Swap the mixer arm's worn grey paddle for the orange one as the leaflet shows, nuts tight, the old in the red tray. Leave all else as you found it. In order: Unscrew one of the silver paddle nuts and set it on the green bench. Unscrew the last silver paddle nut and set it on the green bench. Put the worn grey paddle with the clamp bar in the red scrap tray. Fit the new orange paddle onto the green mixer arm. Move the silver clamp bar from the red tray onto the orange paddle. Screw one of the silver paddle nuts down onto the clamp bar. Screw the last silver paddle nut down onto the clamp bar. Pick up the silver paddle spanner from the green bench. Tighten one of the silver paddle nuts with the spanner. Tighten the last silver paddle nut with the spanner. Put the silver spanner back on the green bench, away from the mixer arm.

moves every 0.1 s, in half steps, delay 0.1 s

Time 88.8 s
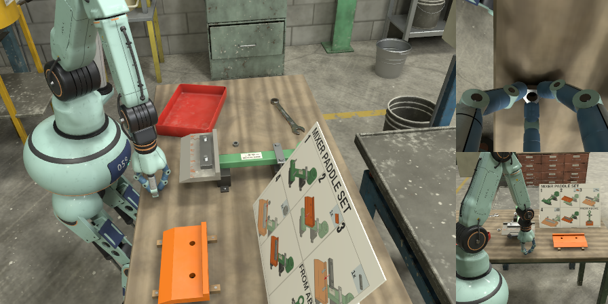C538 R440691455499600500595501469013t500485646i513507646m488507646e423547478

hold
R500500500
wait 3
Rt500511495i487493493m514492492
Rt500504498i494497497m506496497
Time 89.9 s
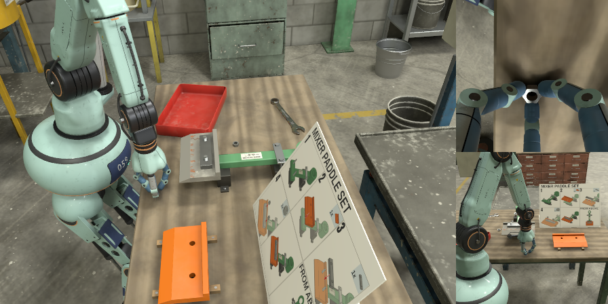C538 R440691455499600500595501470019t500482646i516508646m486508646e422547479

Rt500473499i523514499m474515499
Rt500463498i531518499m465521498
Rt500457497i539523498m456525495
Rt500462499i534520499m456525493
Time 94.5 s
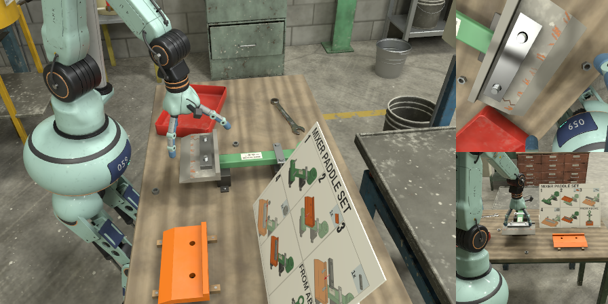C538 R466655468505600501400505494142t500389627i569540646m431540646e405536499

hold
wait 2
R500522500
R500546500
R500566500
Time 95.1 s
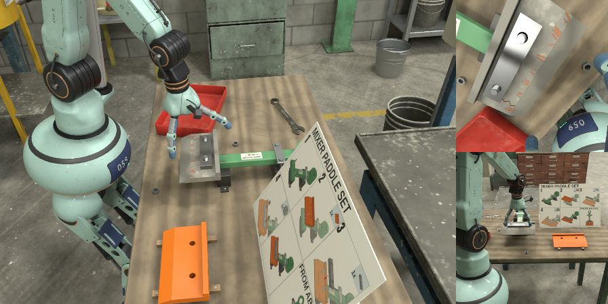C538 R466659468505600501400505494142t500388626i569540646m431540646e408537498

R500572500499500498500
R500564500
R503548500
R508530501
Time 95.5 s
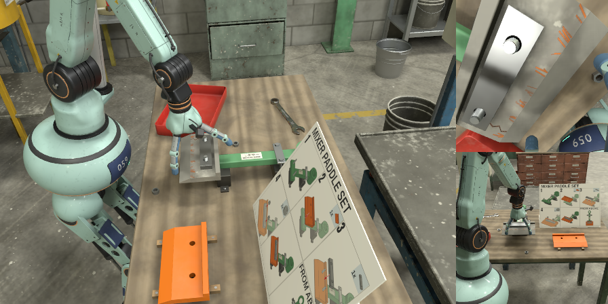C538 R466671468506600500400506494142t500388626i569540646m431540646e416540494

R511518502
R510508500m500498502
Ri499496502m501495503
Ri499493502m502492503
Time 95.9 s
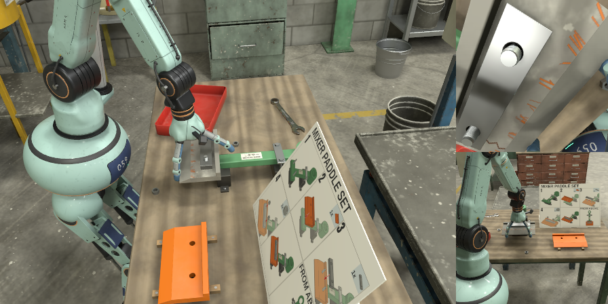C538 R467676468506600500400506494142t500388626i570543646m429543646e420542492

Ri498490503m505488503
Rt500504503i497488503m503487502
Rt500516513i495487503m501488501
Rt500525518i494488503m501488501
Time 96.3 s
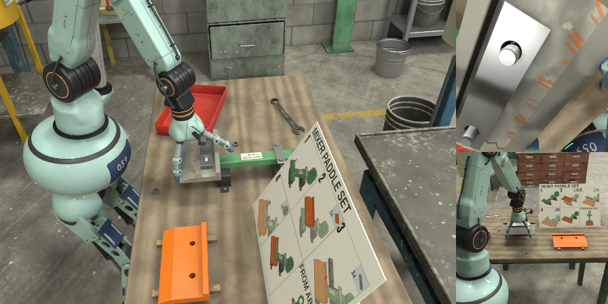C538 R467676468505600500400505494142t500391628i571540647m430540647e420542492

R510500500t500519513i493489503
Rt500526512i493490502m503489501
Rt500528512i493491503m504490502
Rt500528511i493491503m505489503
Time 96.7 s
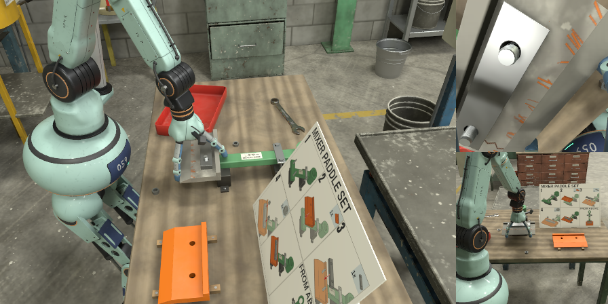C538 R467676468506600500400506494142t500410643i569540647m429541646e420542492

Rt500528510i494487503m506485504
Rt500529509i495482503m506480505
Rt500529509i495479504m506479505
Ri493478505m507478506
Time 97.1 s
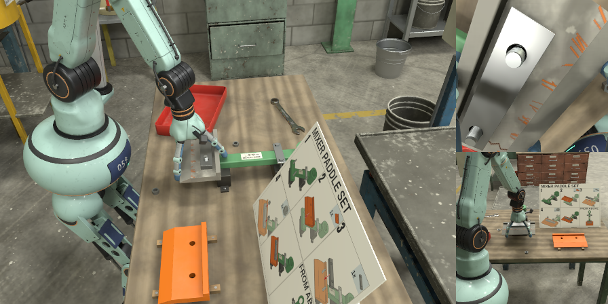C538 R468675468508600500401508493142t500414645i569545646m429545645e420542492

hold
hold
R500496500
R498488501
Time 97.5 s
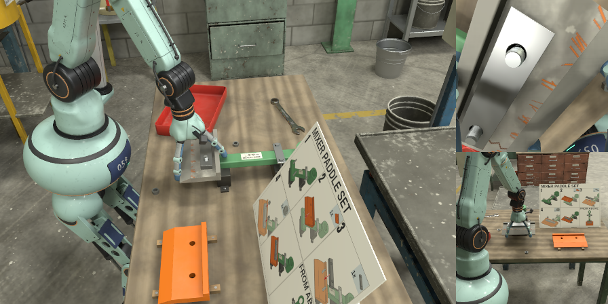C538 R468675468507600501400507494142t500414645i569544646m429545646e420542492

R500480500
R500470500
R500462500
R502458499
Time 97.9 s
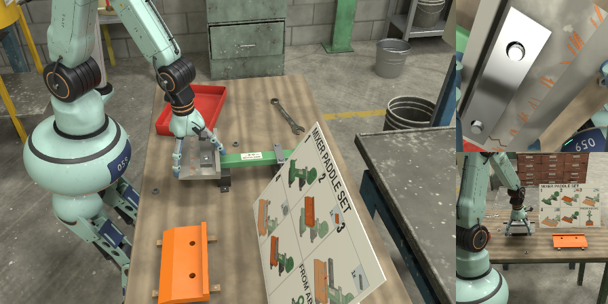C538 R468671468506600500400506494142t500416647i569544646m429544646e418541493

R502450499
R500448500
R500450500
R500458500
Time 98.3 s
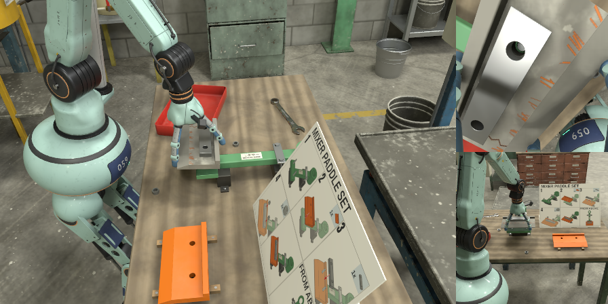C538 R468662468505600500400505494142t500416647i569544646m429544646e411538496

R500472500
hold
hold
hold
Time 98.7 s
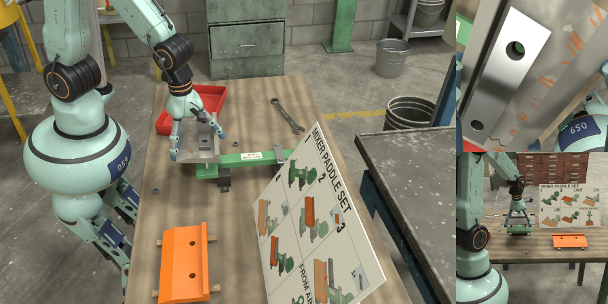C538 R468658468505600500400505494142t500416647i569544646m429544646e408537498

hold
R499496516500486500500
R500496530499470498500
R499496546497454500500
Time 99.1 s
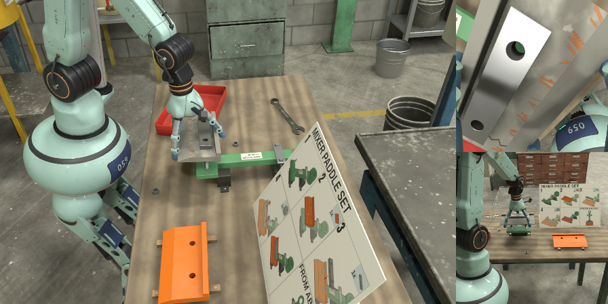C538 R468658470504600500401504487142t500416647i569544646m429544646e408537498

R498496557497440500500
R499498568498430501500
R498498574498426501500
R497498580500420500500
